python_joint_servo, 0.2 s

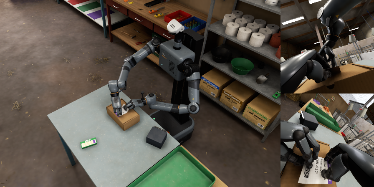R joints 67 19 -49 67 71 -64 -17, 666 85 96, 1 1 -100, 38 92 1, 28, tips 16 25 123, 26 69 125, 6 69 124, -13 41 66. L joints 17 43 -51 107 -57 -48 118, 600 81 97, 78 -27 -57, -62 -19 -76, 0, tips 17 -41 123, 24 -52 125, 6 -56 123, -14 -42 57. Torso joints 595. Base. Camera 1178 1164 1450, -39 -60 -70, -83 55 0
right.servo_j([1.165, 0.324, -0.853, 1.177, 1.246, -1.121, -0.300])
right.gripper.move(0.028)
right.move_thumb(0.016, 0.025, 0.123)
right.move_index(0.026, 0.069, 0.125)
right.move_middle(0.006, 0.069, 0.124)
right.move_ring(-0.013, 0.041, 0.066)
left.servo_j([0.294, 0.746, -0.892, 1.867, -0.993, -0.839, 2.054])
left.gripper.move(0.000)
left.move_thumb(0.017, -0.041, 0.123)
left.move_index(0.024, -0.052, 0.125)
left.move_middle(0.006, -0.056, 0.123)
left.move_ring(-0.014, -0.042, 0.057)
torso.move(0.595)
base.move(0.000, 0.000, 0.000)

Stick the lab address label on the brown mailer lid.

right.servo_j([1.160, 0.323, -0.855, 1.173, 1.247, -1.119, -0.303])
right.move_thumb(0.017, 0.025, 0.124)
right.move_middle(0.006, 0.069, 0.125)
left.servo_j([0.302, 0.750, -0.889, 1.886, -0.941, -0.844, 2.011])
left.move_thumb(0.018, -0.044, 0.122)
left.move_index(0.024, -0.049, 0.124)
left.move_middle(0.006, -0.055, 0.123)
